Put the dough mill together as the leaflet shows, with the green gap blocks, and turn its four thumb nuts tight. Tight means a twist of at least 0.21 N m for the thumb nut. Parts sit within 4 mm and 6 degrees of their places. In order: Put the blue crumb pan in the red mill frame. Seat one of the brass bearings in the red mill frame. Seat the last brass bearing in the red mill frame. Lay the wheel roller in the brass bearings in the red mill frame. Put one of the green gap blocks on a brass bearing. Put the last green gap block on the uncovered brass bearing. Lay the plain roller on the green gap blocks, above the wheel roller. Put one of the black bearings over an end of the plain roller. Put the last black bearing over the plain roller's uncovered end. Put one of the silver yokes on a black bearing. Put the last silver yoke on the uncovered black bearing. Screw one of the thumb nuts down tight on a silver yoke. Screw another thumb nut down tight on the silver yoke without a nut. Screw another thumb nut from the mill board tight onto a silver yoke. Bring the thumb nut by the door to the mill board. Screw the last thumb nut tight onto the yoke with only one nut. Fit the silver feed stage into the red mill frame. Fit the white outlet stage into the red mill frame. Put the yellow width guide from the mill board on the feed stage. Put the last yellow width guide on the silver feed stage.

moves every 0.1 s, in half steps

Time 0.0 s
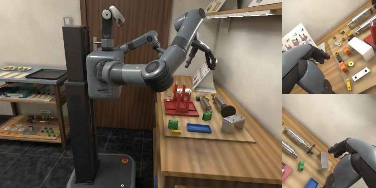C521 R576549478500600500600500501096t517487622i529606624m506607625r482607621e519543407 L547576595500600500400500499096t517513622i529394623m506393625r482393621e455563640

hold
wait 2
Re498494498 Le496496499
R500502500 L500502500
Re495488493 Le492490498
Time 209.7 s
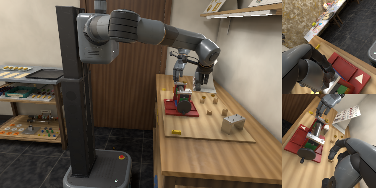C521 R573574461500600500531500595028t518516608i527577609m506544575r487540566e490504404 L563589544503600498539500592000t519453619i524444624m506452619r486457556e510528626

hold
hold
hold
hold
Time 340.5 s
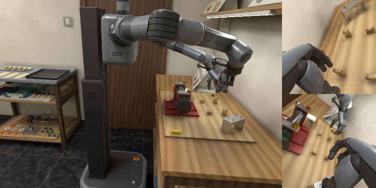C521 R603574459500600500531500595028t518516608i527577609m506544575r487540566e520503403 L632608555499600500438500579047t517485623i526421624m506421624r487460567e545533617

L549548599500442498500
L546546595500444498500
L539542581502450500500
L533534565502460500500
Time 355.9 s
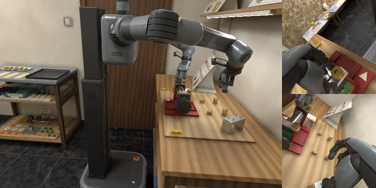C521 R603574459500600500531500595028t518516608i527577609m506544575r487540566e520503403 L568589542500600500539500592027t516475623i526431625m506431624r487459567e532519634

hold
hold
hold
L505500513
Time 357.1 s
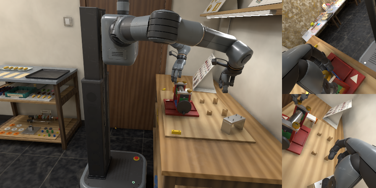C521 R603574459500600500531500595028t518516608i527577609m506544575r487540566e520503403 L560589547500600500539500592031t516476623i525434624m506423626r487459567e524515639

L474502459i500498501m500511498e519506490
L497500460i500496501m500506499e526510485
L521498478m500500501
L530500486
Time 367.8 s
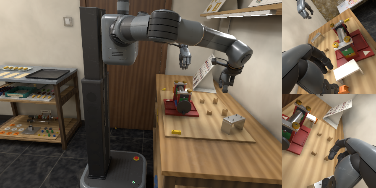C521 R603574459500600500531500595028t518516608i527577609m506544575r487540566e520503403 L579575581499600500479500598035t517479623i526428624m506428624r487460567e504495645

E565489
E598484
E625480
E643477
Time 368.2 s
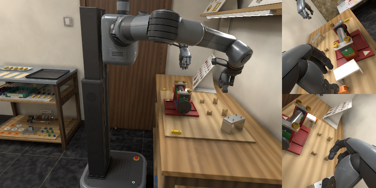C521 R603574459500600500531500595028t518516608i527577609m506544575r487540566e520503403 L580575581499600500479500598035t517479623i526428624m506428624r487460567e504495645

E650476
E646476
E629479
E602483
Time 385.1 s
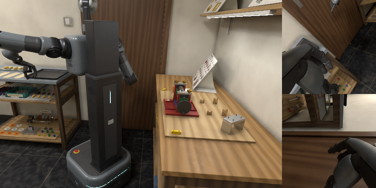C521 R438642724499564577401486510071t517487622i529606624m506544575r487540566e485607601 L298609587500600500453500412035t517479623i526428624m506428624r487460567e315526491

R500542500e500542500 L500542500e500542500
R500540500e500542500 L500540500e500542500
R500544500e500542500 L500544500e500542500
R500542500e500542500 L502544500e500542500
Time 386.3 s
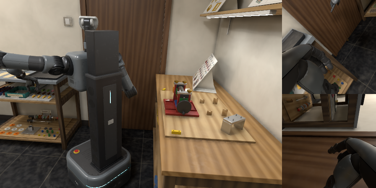C521 R438669724499564577401486510071t517487622i529606624m506544575r487540566e485634601 L299636587500600500453500412035t517479623i526428624m506428624r487460567e315554491

R500540500e500542500 L500540500e500540500
R500540500e500542500 L500542498e500542500
R500544500e500542500 L500542500e500542500
R500542500e500542500 L500540500e500542500
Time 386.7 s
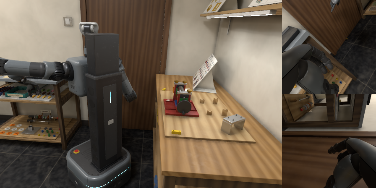C521 R438679724499564577401486510071t517487622i529606624m506544575r487540566e485643602 L298645587500600500453500412035t517479623i526428624m506428624r487460567e315563491

R500540500e500542500 L500540500e500542500
R500540500e500542500 L500542500e500542500
R500542500e500542500 L500542500e500542500
R500544500e500542500 L500542500e500542500
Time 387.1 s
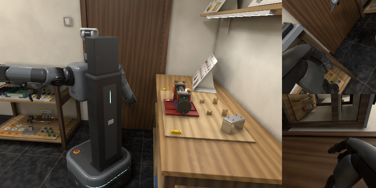C521 R438687724499564577401486510071t517487622i529606624m506544575r487540566e485652602 L298654587500600500453500412035t517479623i526428624m506428624r487460567e315572491

R500544500e500542500 L500544500e500542500
R500542500e500542500 L500542500e500542500
R500540500e500542500 L500540500e500542500
R500538500e500542500 L500540500e500540498
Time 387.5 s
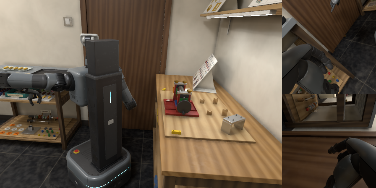C521 R438696724499564577401486510071t517487622i529606624m506544575r487540566e485661602 L298663587500600500453500412035t517479623i526428624m506428624r487460567e315581491

R502540500e500542500 L502540500e500542500
R502542500e500542500 L500540500e500542500
R500540500e500542500 L500538500e502540500
R500532500e500542500 L500532500e502538498
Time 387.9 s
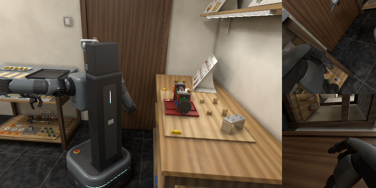C521 R438705724499564577401486510071t517487622i529606624m506544575r487540566e485670602 L299671587500600500453500412035t517479623i526428624m506428624r487460567e315590491

R500526500e500536500 L500526500e502532498
R500520498e500524500 L500520500e502522500
R500512498e500512500 L500514500e500514500
R500506500e500506500
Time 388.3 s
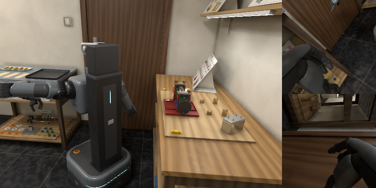C521 R438708724499564577401486510071t517487622i529606624m506544575r487540566e486676601 L299675587500600500453500412035t517479623i526428624m506428624r487460567e316595490

Re500502500
hold
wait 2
R500502500 L500502500
R500506500 L500506500
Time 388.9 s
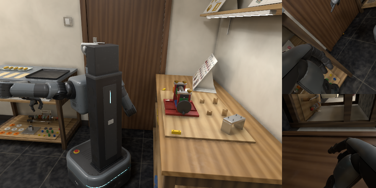C521 R438709724499564577401486510071t517487622i529606624m506544575r487540566e486676601 L298675587500600500453500412035t517479623i526428624m506428624r487460567e316595490

R500516500e500514500 L500516500e500514500
R500526500e500528500 L500526500e500526500
R500534500e500538500 L500534500e502536500
R500540500e500540500 L500540500e500540500
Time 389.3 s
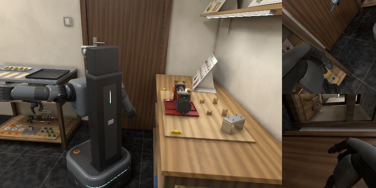C521 R438715724499564577401486510071t517487622i529606624m506544575r487540566e486681601 L299681587500600500453500412035t517479623i526428624m506428624r487460567e316600490

R500550500e500542500 L500550500e498546502
R500552500e500542500 L500552500e498546502
R500550500e500542500 L500550500e498544500
R500542500e500542500 L500540500e500542500
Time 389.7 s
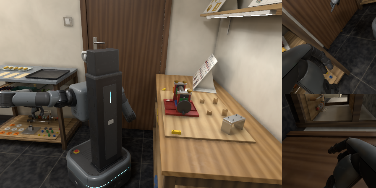C521 R438726724499564577401486510071t517487622i529606624m506544575r487540566e485690601 L299692587500600500453500412035t517479623i526428624m506428624r487460567e315610491

R500542500e500542500 L500542500e500542500
R500540500e500542500 L500540500e500540500
R500542500e500542500 L500542500e500542500
R500540500e500542500 L500540500e500542498
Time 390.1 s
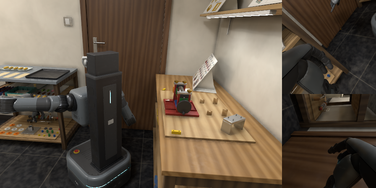C521 R438734724499564577401486510071t517487622i529606624m506544575r487540566e485699601 L299701587500600500453500412035t517479623i526428624m506428624r487460567e315619491

R500542500e500542500 L500542500e500542500
R500540500e500542500 L500540500e500540500
R500542500e500542500 L500542500e500542500
R500542500e500542500 L500544498e500542500
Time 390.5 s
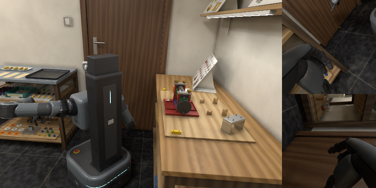C521 R438743724499564577401486510071t517487622i529606624m506544575r487540566e485708602 L299710587500600500453500412035t517479623i526428624m506428624r487460567e315628491

R500542500e500542500 L500542500e500542500
R500540500e500542500 L500540500e500542500
R500540500e500542500 L500540500e500542500
R500544500e500542500 L500544500e500542500
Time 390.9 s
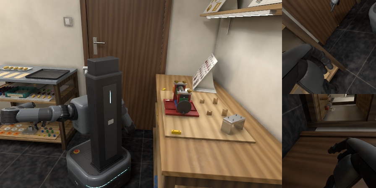C521 R438752724499564577401486510071t517487622i529606624m506544575r487540566e485717602 L298719587500600500453500412035t517479623i526428624m506428624r487460567e315637491

R500542500e500542500 L500542500e500542500
R500540500e500542500 L500540500e500542500
R500540500e500542500 L500540500e500542500
R500542500e500542500 L500542500e500542500
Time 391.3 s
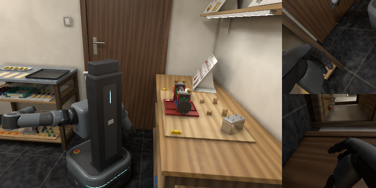C521 R438761724499564577401486510071t517487622i529606624m506544575r487540566e485726602 L298728587500600500453500412035t517479623i526428624m506428624r487460567e315646491

R500540500e500542500 L500540500e500542500
R500534500e500542500 L500534500e502538498
R502526500e500538500 L502526500e502532498
R502516500e500524500 L502516500e502520498
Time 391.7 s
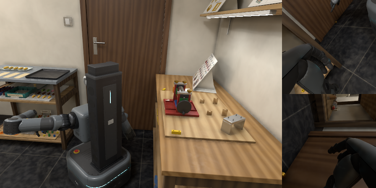C521 R438768724499564577401486510071t517487622i529606624m506544575r487540566e485735601 L299735587500600500453500412035t517479623i526428624m506428624r487460567e316654490

R500508500e500508500 L500506500
hold
hold
hold
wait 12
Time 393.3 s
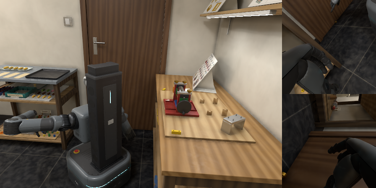C521 R438769724499564577401486510071t517487622i529606624m506544575r487540566e485736601 L299735587500600500453500412035t517479623i526428624m506428624r487460567e316655490

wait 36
Rt500503501i500499500
R498512504500502500500t500513502i500494501
R495526508500504500500t500518502i499489501e501500508
R493544513500506500500t500516501i499486501e503500514
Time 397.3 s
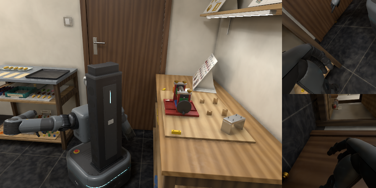C521 R438772725500564577402486512053t517501624i528596625m506544575r487540566e485736602 L299735587500600500453500412035t517479623i526428624m506428624r487460567e316655490

R492554515500508500500t500512500i499487500
R492560517500508500500t500512500i499488500
R490562517500508498500i499488500
R490562519500508500500t500507500i499488500e480512522
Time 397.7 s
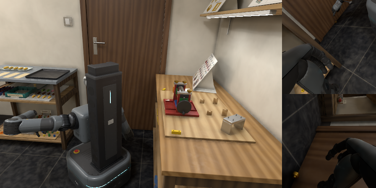C521 R436785729505564577402487517032t517514624i527581625m506544575r487540566e481738606 L299735587500600500453500412035t517479623i526428624m506428624r487460567e316655490

R490562519500508500500t500503500i500495500e486508525
R492560517500508500500t499500500i500495500
R492558517500508500500t500501500
R493548513500508500500t500502500i500498500
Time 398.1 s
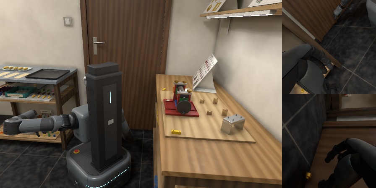C521 R435798733509564576404486523027t517516624i526574625m506544575r487540566e477740611 L299735587500600500453500412035t517479623i526428624m506428624r487460567e316655490

R495534510t500504499i500496499
R497518506t500502500i500500499
Ri500501500
hold
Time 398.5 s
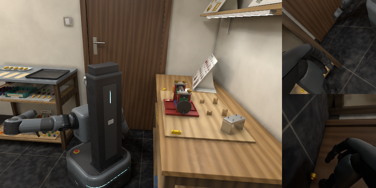C521 R434802734510564576404486524024t517518624i526574625m506544575r487540566e475741614 L299735587500600500453500412035t517479623i526428624m506428624r487460567e316655490

hold
hold
Re481506490
hold
hold
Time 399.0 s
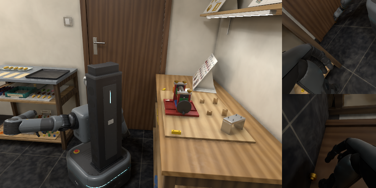C521 R434802734510564576404486524024t517518624i526575625m506544575r487540566e473742613 L299735587500600500453500412035t517479623i526428624m506428624r487460567e316655490

hold
hold
R501506506500498500500t500501500
R503512514500496502500t500506499i500495499m500500499r500500499
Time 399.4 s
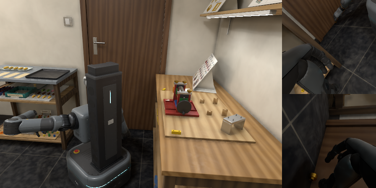C521 R434802735510564576404486523024t517519624i526574625m506544575r487540566e473742613 L299735587500600500453500412035t517479623i526428624m506428624r487460567e316655490

R504514520500494502500t500503500i500498500m500500501r500500501
R504514520500494502500t500503500i500498500m500499500r500501500
R504514520500492504500t500508499i499493499m500500498r500500498
R506516521498492504500t500501500i500499500m500500499r500500499
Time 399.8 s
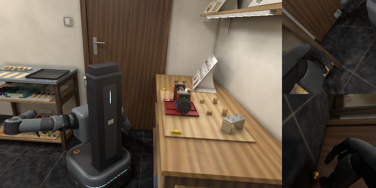C521 R435806739504564577403484519014t517526623i525568624m506544574r487540565e482737624 L299735587500600500453500412035t517479623i526428624m506428624r487460567e316655490

R510520519496494502500t500498500m500500501r500500501e534468560
R508516519498494502500e515476550
R508512521500494502500m500500501r500500501e495492532
R502508518500494504500
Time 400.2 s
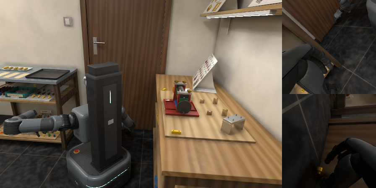C521 R436809744501565576403483515019t517522623i526571625m506544575r487540567e485733634 L299735587500600500453500412035t517479623i526428624m506428624r487460567e316655490

R499508508
hold
hold
hold
R500504504
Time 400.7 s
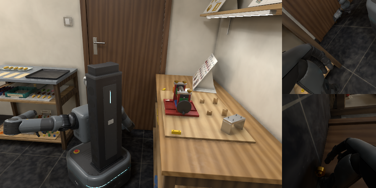C521 R436810744499565576403482514019t517522623i526571625m506544575r487540567e483734634 L299735587500600500453500412035t517479623i526428624m506428624r487460567e316655490

R499508510
R499510512
R501510512
R501510510
